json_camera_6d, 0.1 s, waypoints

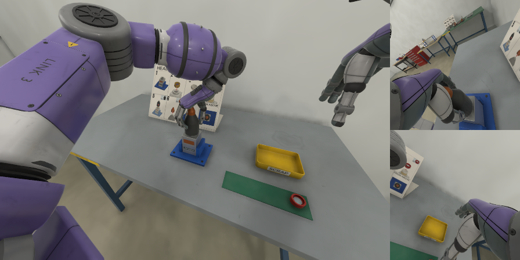R 275 -47 260, 0 81 59, 53 -50 68, 96, tips 15 -12 123, 21 106 124, 4 106 125, -13 107 122. L -12 -30 473, 0 81 59, 99 -8 12, 46, tips 15 -16 124, 21 -77 125, 4 -76 125, -12 -71 122. Base. Camera 1227, 0 -81 -59
{"right": {"position": [0.275, -0.047, 0.260], "rotation": [-0.849, -0.313, 0.426, 0.528, -0.503, 0.684], "gripper": 0.096, "thumb": [0.015, -0.012, 0.123], "index": [0.021, 0.106, 0.124], "middle": [0.004, 0.106, 0.125], "ring": [-0.013, 0.107, 0.122]}, "left": {"position": [-0.012, -0.030, 0.473], "rotation": [-0.149, -0.586, 0.797, 0.989, -0.085, 0.123], "gripper": 0.046, "thumb": [0.015, -0.016, 0.124], "index": [0.021, -0.077, 0.125], "middle": [0.004, -0.076, 0.125], "ring": [-0.012, -0.071, 0.122]}, "base": [0.000, 0.000, 0.000]}

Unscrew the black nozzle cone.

{"right": {"position": [0.274, -0.047, 0.260], "rotation": [-0.849, -0.313, 0.426, 0.528, -0.503, 0.684], "gripper": 0.096, "thumb": [0.015, -0.012, 0.123], "index": [0.021, 0.106, 0.124], "middle": [0.004, 0.106, 0.125], "ring": [-0.013, 0.107, 0.122]}, "left": {"position": [-0.012, -0.030, 0.473], "rotation": [-0.142, -0.586, 0.798, 0.990, -0.082, 0.116], "gripper": 0.049, "thumb": [0.015, -0.014, 0.124], "index": [0.021, -0.080, 0.125], "middle": [0.004, -0.077, 0.125], "ring": [-0.012, -0.073, 0.122]}, "base": [0.000, 0.000, 0.000]}
